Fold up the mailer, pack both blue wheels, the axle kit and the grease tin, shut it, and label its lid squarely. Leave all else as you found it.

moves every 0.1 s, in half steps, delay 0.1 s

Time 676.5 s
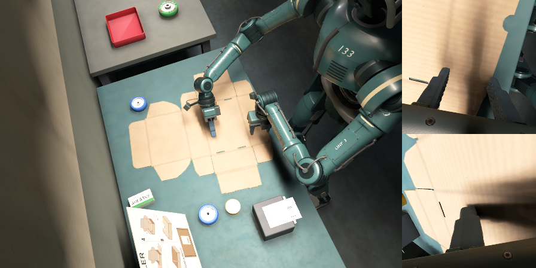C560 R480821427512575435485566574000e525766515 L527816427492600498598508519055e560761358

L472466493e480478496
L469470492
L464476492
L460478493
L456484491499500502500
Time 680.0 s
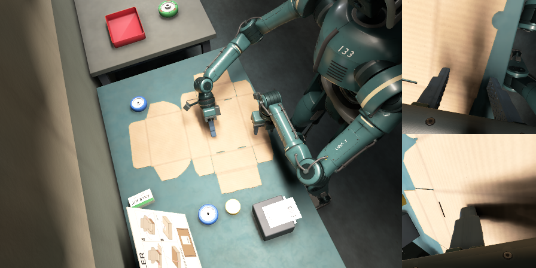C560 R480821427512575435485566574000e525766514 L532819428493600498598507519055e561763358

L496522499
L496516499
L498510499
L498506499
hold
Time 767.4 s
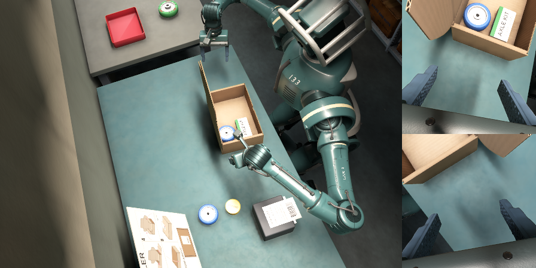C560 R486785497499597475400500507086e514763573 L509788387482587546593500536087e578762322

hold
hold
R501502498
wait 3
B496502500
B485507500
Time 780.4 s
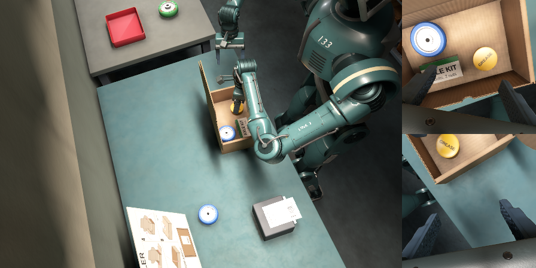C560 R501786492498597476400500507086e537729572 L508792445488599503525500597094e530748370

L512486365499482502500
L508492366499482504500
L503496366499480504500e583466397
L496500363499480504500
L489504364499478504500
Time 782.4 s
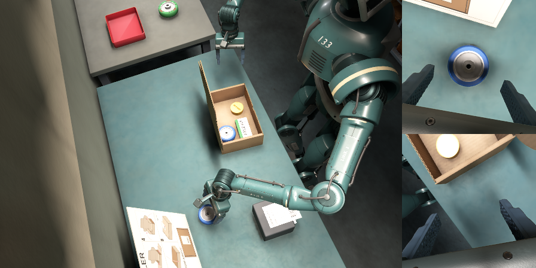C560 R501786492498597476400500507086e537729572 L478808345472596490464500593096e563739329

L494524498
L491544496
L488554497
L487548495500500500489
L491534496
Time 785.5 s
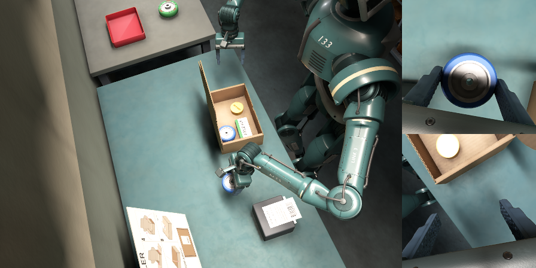C560 R501786492498597476400500507086e537729572 L500799368473596495483500599075e572735324

L538464621501520498500
L523472627501520498500e422530545
L506482631501518498500e406534564
L493488633500516500500e401536581
L480496632500514500500e404536596
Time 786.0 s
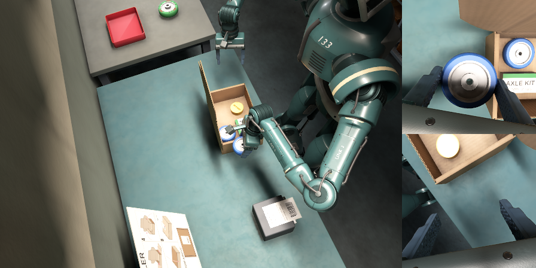C560 R501786492498597476400500507086e537729572 L509791405475597501503500600075e551743339

L472504626502512501500e417530603
L462510625501512503500e426520606
L455514624501510503500
L453516613502508501500
L457516597502508501500
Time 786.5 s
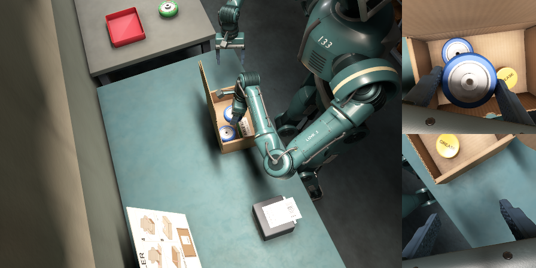C560 R501786492498597476400500507086e537729572 L499793440475597503513500599075e531749369

L466514570501506503500
L479508543
L488504519502502501500
hold
hold
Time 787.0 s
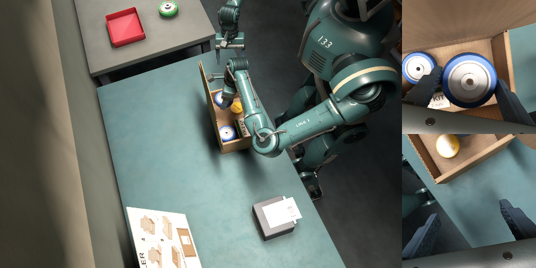C560 R501786492498597476400500507086e537729572 L493795454474597504517500599075e528750379

hold
L496530499
L491564496
L488580497e514524503
L486580497e512522507
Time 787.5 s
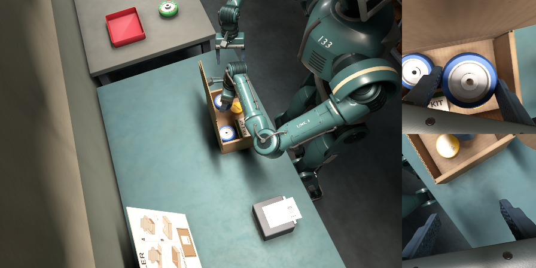C560 R501786492498597476400500507086e537729572 L492805453475597505517500599075e530753379

L490572498e512522509
L492556499
L494536500
L496520499500500500510
L500510500
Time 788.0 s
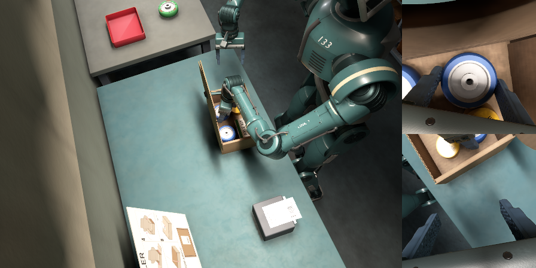C560 R501786492498597476400500507086e537729572 L489820452474597505517500599075e533758381

hold
hold
hold
hold
L503476499
L508448501
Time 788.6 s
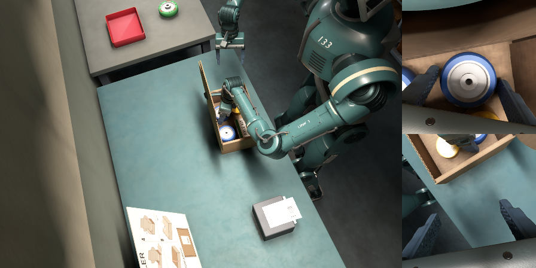C560 R501786492498597476400500507086e537729572 L489819452474597505517500599085e533757381

L512424503
L513412499500500500470
L517408485499498502500e484464474
L518412466499496502500
L520426439499494502500
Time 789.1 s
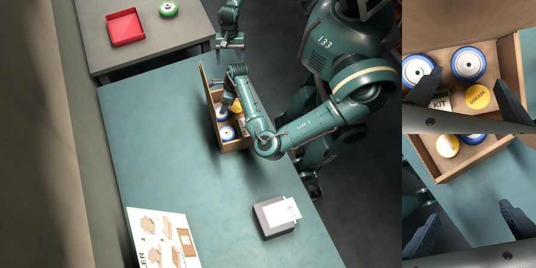C560 R501786492498597476400500507086e537729572 L493798451473596505516500599070e530751377

L520440416501492503500
L521456399500492504500
L521464392500492504500
L518468400499492504500e545472413
L516472412499492502500
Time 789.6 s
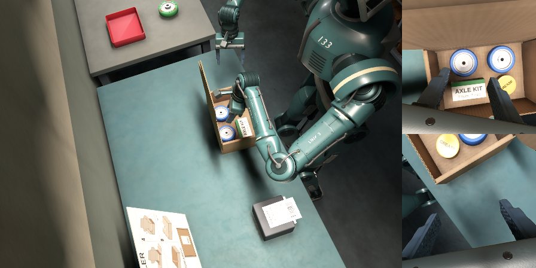C560 R501786492498597476400500507086e537729572 L499783423469595503508500600055e539744351

L510480437499494502500
L507488460499496502500
L503496482
L500500494
L500500500
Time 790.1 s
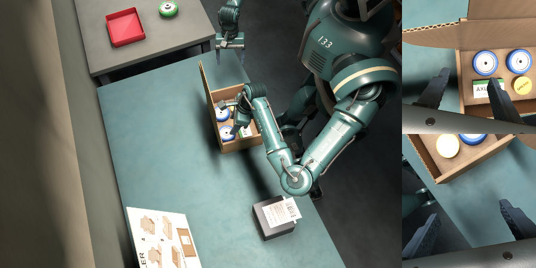C560 R501786492498597476400500507086e537729572 L500780413467594502505500600055e544741343

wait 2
B498496503
B495490507
B492483512
B489477517
B487472521
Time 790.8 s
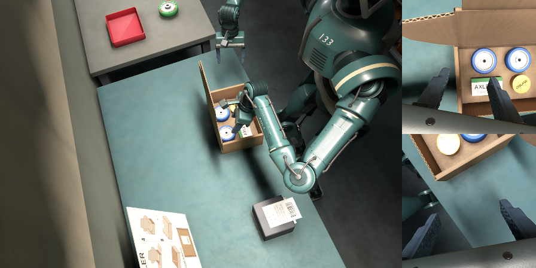C560 R502786494499597476400500505086e536729575 L503780415467595501503500600055e548741346

B485468523
B484466524
B484466525
B484467524
B485470523
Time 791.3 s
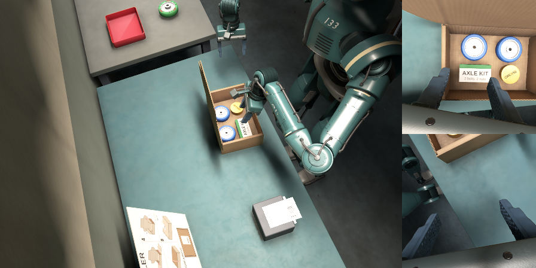C560 R504786505501597476400500495086e529729590 L512780427467595498494500600055e566741364

B487474520
B490479516
B493485511
B496492506
hold
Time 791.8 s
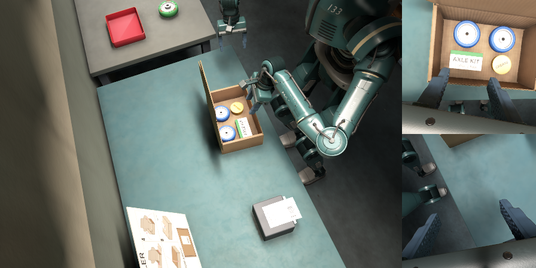C560 R505786512503597476401500489086e526729597 L518780434468595496488500599055e574741373

hold
hold
hold
hold
R492474467500512500460 L492480476504516506500
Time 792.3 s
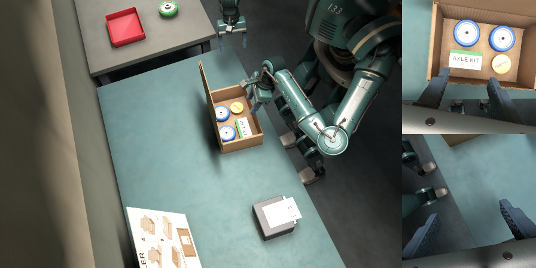C560 R505786512503597476401500489086e526729597 L518780434468595496487500599055e574741373

R484446431498526499460 L485458451506532511500
R480428410500534500460 L484448438507540514500
R478422408500536500460 L481446439509546514500
R478420408498538499460 L478446442511548515500
R479418406498540499460 L476448441511550515500
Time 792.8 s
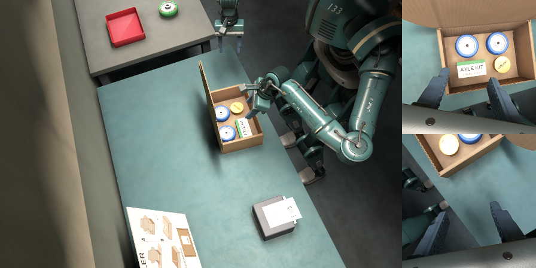C560 R500769492497597475401501515051e510730577 L514768421459590515521494598055e592731361

R479416406500542500460e449462394 L474452445511552515500
R478418408500542500463 L472458450509552514500
R477420407500546500500 L468466455509552514500
R474424408502548501500 L465474463509552514500
R468428406502552501500 L463484468509552514500
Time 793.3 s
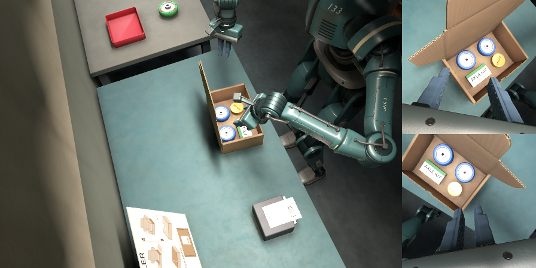C560 R494747467489597479415502553006e500718546 L506756407461582543564490576055e596729359

R464440402503556499500e504432386 L459494473509552514500e477508510
R453458400503560499500e516428384 L455506478507552514500e437512524
R446474403503562499500e529444383 L451514483506550513500
R445496416501556496500e537470390 L457520489505542510500
R446512429501548498500 L464518492505532509500
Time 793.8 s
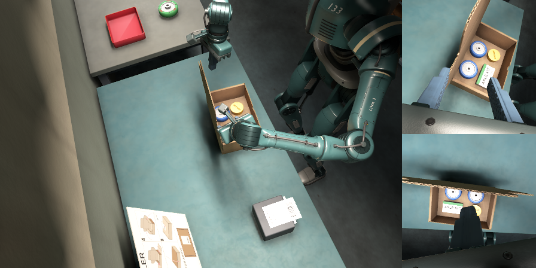C560 R483735441483598491455500589000e506703513 L494757401478573565593495538055e579732367

R457518451500536500500 L476514495502522505500
R471516469500522500500 L484510498500516504500
R484510485500510500500 L492506499
L496504499499502502500
hold
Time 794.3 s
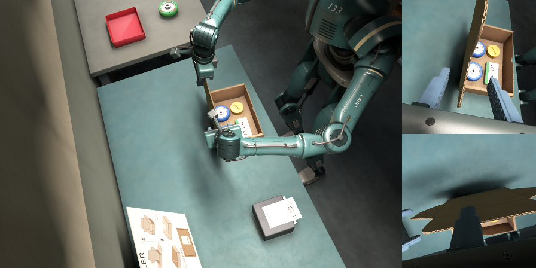C560 R475738431484599496478500597000e512702500 L490760400486571569598498522055e571732371

L500500500
R497502501
hold
hold
L501500498
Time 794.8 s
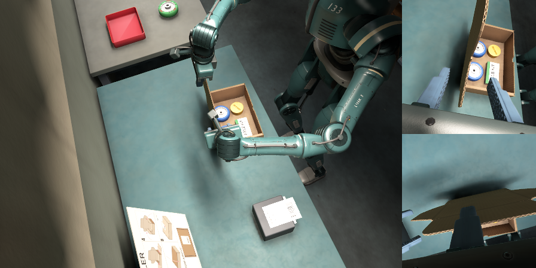C560 R475738431483598496478500597000e512702500 L489760400485571569598499522055e571732371

hold
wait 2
R500510500 L497512512500500500495
R500520500 L495524524
R498518499 L495530530
R498510499 L493530529500500500495
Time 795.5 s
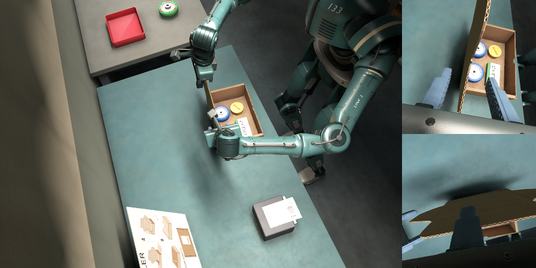C560 R474741431483598496478500597000e512704501 L489764404485571569598499522050e571734372

R500508500 L492536536
R500508500 L492542542500500500495
R498508499 L492542542
R498506499 L493534534500500500495
R500506500 L495518517
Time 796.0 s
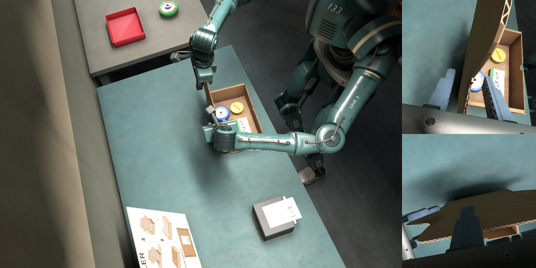C560 R474743431483598496478500597000e512705501 L487774413486571569598499522036e570739375

R500506500 L499506504500500500495
R500506500 L500500500
R500504500 L500500500500500500495
R500502500
R502502501 L500498500500498500495
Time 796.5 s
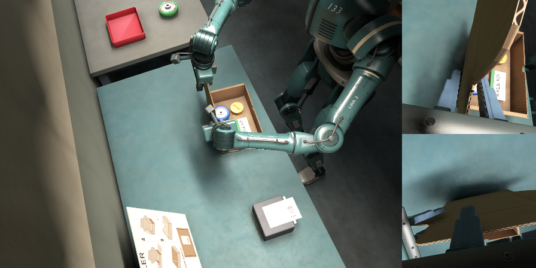C560 R474744431483598496478500597000e511705501 L486775414486571569598499522025e569740376

R516508504
R531514508 L500500500500500500495
R538512508
R538506508 L500500500500500500495
R541510510e489506523
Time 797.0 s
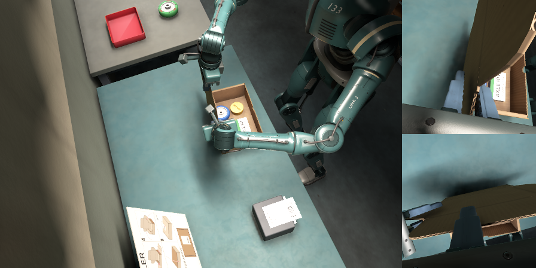C560 R481746433483598496478500597000e508708506 L487775415485571569597499522010e570740376

R544518509 L501500498500500500497
R542530508
R540538507 L496498499500500500497
R534544507
R530552505
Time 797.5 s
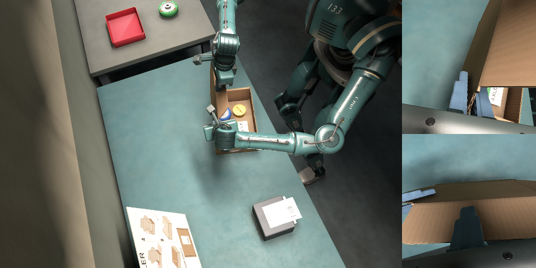C560 R491754435482598496478500598000e506713511 L487775415485571569598500521006e570740375

R518554503 L496496499501498496505
R508552501
R500546500
R498538499
R500530500
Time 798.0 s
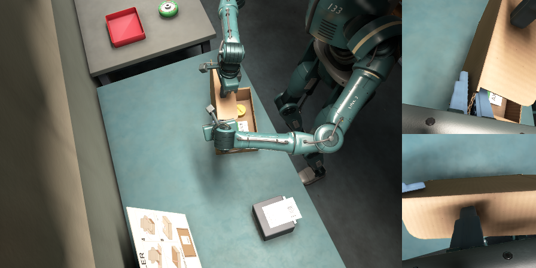C560 R493763435482598496478500598000e506718512 L487775415485571569598500521006e569740376

hold
R500520500
hold
hold
hold
hold
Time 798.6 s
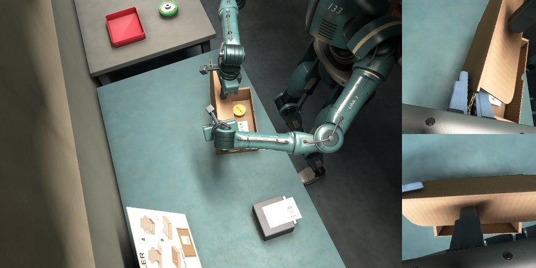C560 R493765435482598496478500598000e506719512 L486775415486571569598499522006e569740376

hold
hold
L499494497
hold
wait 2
R516488508
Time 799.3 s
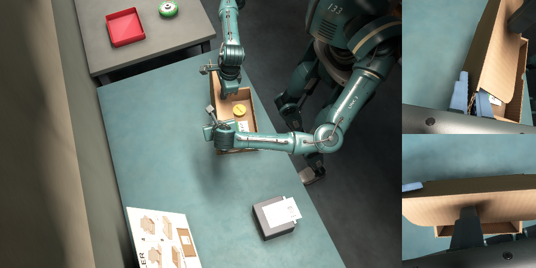C560 R493765435482598496478500598000e506720512 L487775414486571569598499521006e569740376

R533464520500498500540e492482516
R531454536496492505540e483480543 L499496497500498500505
R518460557495484507540e478482562 L501500498500498500540
R496474582493474512540 L500502500500498500540e504496495
R477488601492468516540 L500504500500498500540
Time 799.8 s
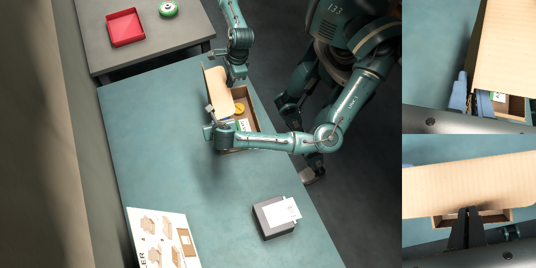C560 R499756445478597492469501595008e503716520 L486774414486571569598499522012e569740376

R464494613491464518540 L500502500500500500532
R460500613490460520540
R456504605487456521500
R450508599484452519500 L501500496500496500500
R442514587478448517500 L504498474500482500500
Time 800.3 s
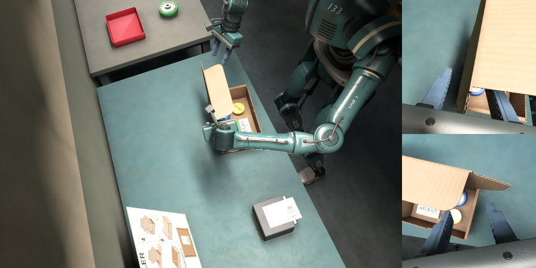C560 R488756476467589467433503574057e505720569 L486774414485571569597499523049e570739375

R438520576474444518500 L507498449500466500500
R439524562474444518500 L510498435500458500500
R442524544476448516500 L510498435500458500500
R446526522482460512500 L511500440500460500500
R454528501488472508500 L509500450500468500500
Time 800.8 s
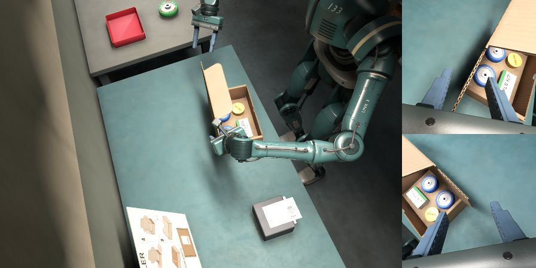C560 R473761491477574437407503537061e519724592 L488774400464571560585499553049e582740368

R470524488494482504500 L507500466500478500500
R484516485499490502500 L504502478500486500500
R494508489
L501500496500498500500
hold
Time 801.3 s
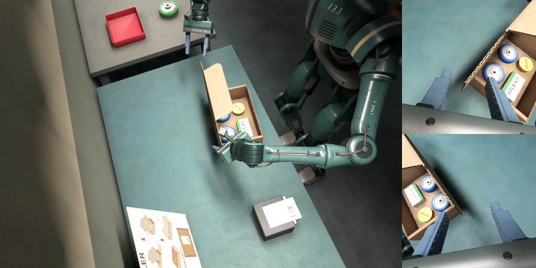C560 R467765489483571432404502526061e518727589 L490774393455571554576499565049e590739364

hold
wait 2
R499500502 L501502503
L501504503
hold
R498500499
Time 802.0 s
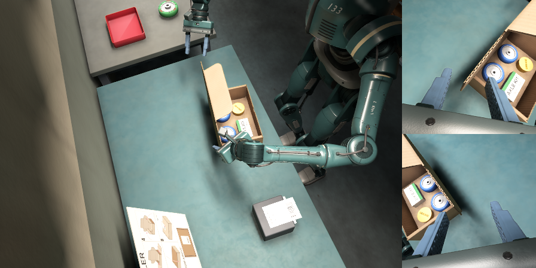C560 R467765489482571432404501526061e518727589 L490774393455571554576499565049e590739364

hold
hold
R515516484499504502500 L496500499500502500495
R528532468499508502495e495506491 L494500498500504500500
R524538462 L494500498499506502500
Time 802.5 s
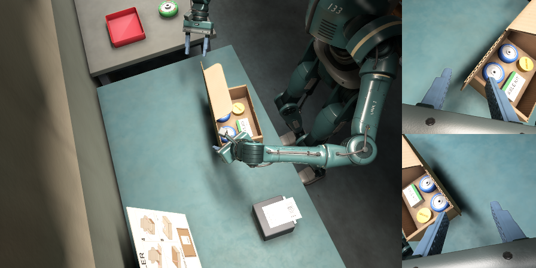C560 R468766488481571432404501528061e518728589 L490775393455571554576499565046e590739364

R511534466 L494500498499506502495
R506528474500500500495 L494506504
R503518482 L496512511500500500495
R503516486500500500495 L499514514
R503514488 L499514514500500500495e500500500
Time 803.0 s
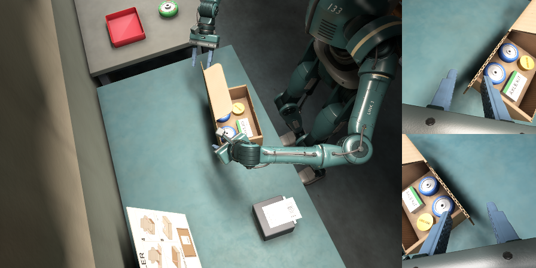C560 R471775480480571433405501530051e515731584 L488776394456571555578500562034e587740365

R503508493500500500495
L499502502500500500495
R500500500500500500495
L500500500500500500497
R500500500500500500495
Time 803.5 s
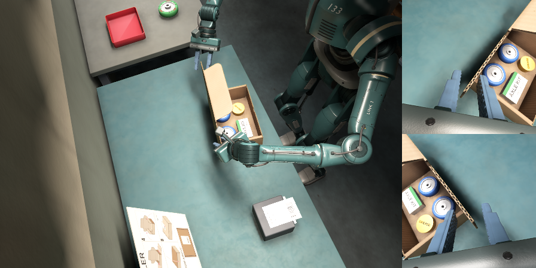C560 R472777478480571433405501530036e515732583 L488778395456571555578499562021e587740365

L502500501500500500497
R508500501500500500497 L510500502
R518500503 L517500505500500500497
R525500503500502500497 L525500508500498500500
R529500498500506500500 L525500512500494500497
